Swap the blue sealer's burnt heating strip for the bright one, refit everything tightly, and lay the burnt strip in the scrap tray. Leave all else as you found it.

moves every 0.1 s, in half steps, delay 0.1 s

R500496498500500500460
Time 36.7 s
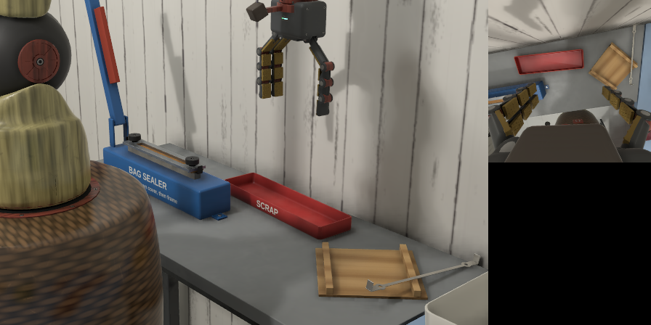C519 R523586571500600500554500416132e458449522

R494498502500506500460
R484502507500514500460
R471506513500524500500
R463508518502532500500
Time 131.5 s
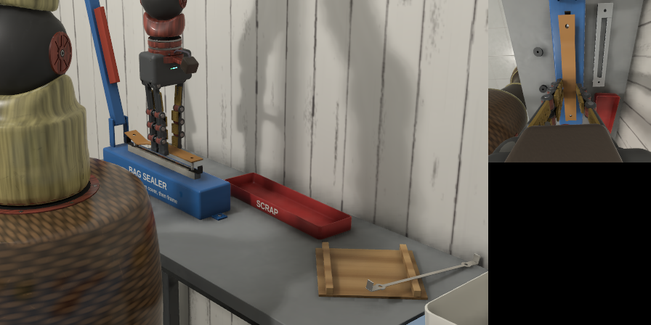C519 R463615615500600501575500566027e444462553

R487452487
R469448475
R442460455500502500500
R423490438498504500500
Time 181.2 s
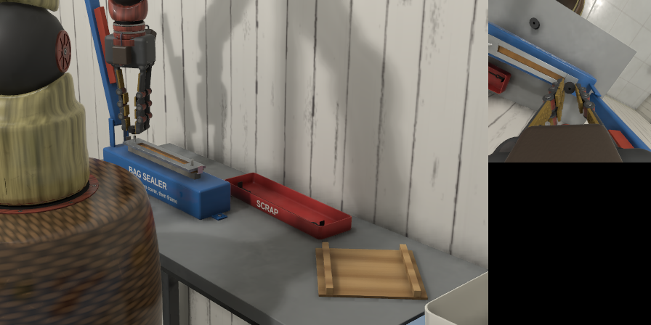C519 R444612639500600500406500534024e435468565

hold
R500500500
R500504500
R500508498
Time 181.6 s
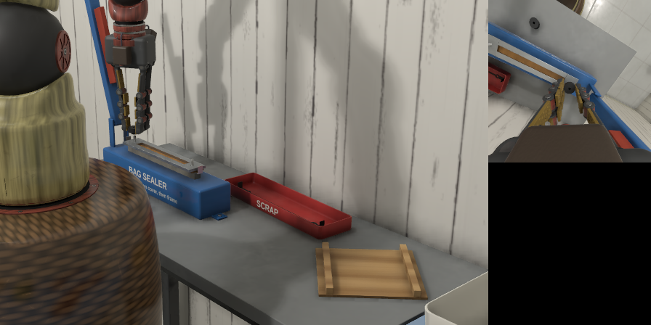C519 R444612639500600500406500534024e435468565

R500508496
R498510496
R498514496
hold
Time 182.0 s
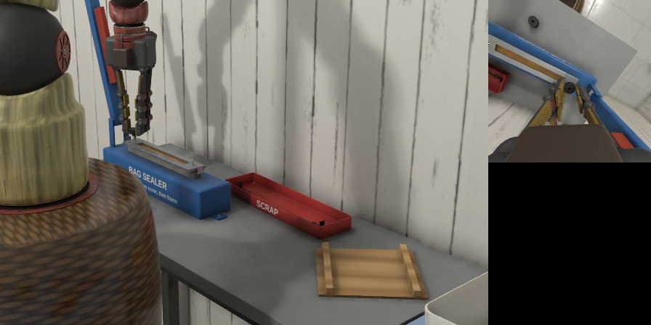C519 R444613639500600501406500534024e435469566

R500496496
hold
hold
R498496494
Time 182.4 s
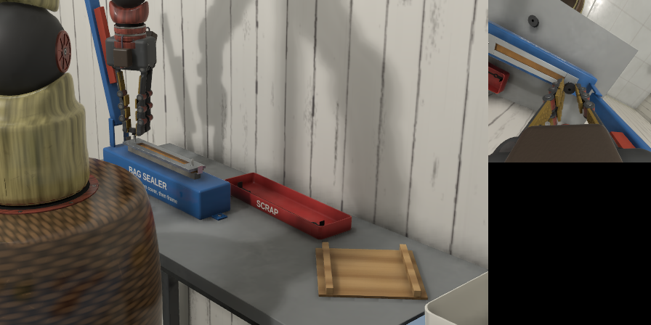C519 R444613639500600500406500534024e435469566

hold
hold
R498498494
R498500494
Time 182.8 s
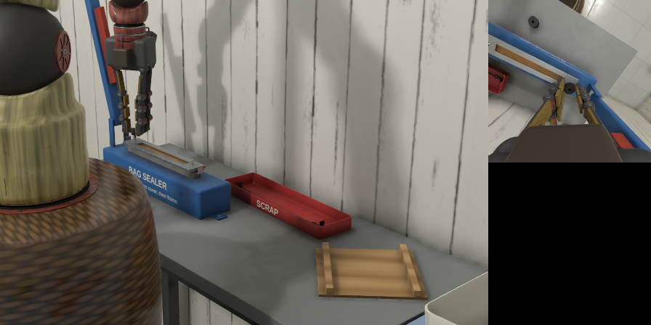C519 R444613639500600500406500534024e435469565

hold
R500500496
R502498498
hold
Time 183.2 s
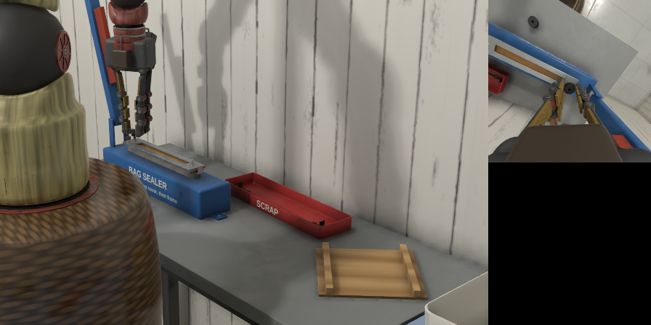C519 R444614639500600501406500534024e435469566

R500496498
R498496498
R496496498
hold
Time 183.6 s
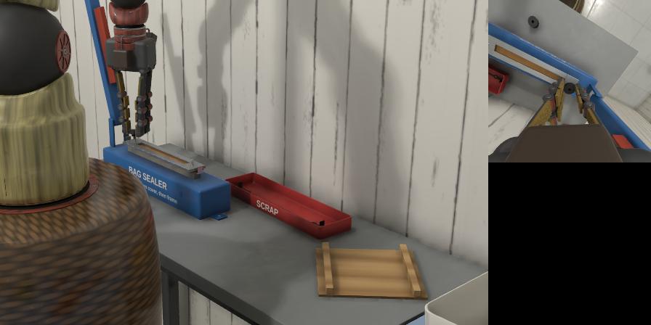C519 R444614639500600500406500534024e435469566

hold
hold
R500498496
R500500496
R500502496
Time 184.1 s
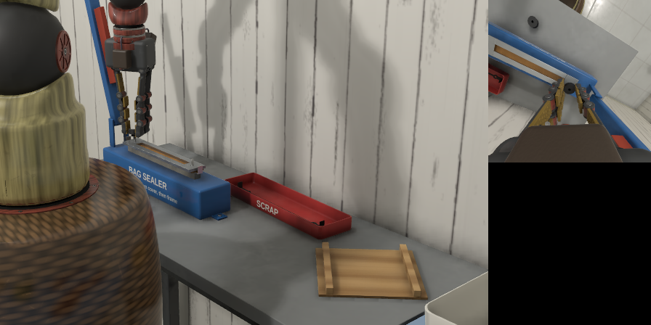C519 R444614639500600500406500534024e435469566

R500504498
hold
R500500498
hold
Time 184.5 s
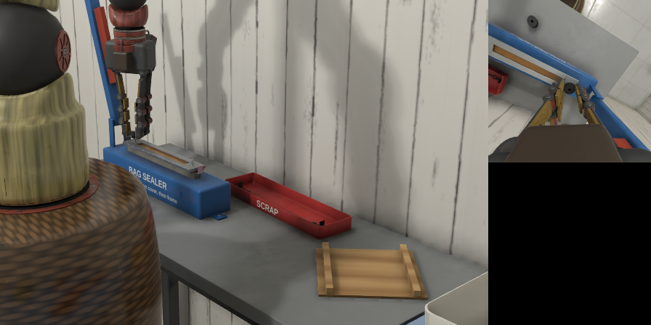C519 R444615639500600500406500534024e435469566

hold
R500500498500542500500
R500498498500586500500
R500498498500610500500
R500498498500610500500
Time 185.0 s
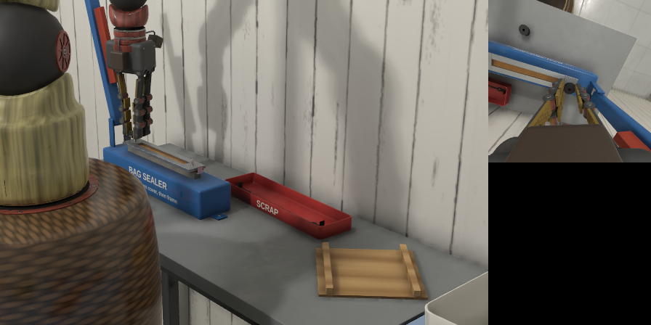C519 R444615639500600500418500558024e435469566

R500498498500610500500
R500498498500610500500
R500496498500610500500
R500496498502610498500
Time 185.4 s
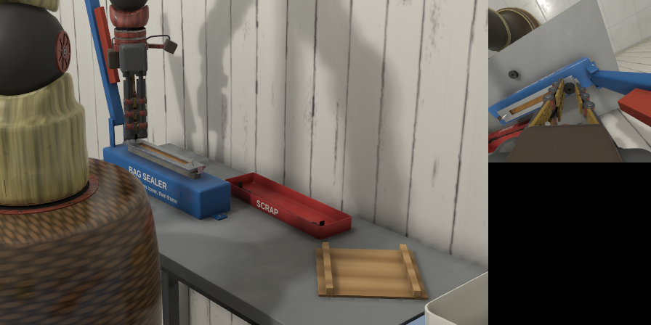C519 R444615639500600500491500600024e435470566

R500496498502610500500
R500496498502608500500
R500496498500608500500
R500496498500610500500
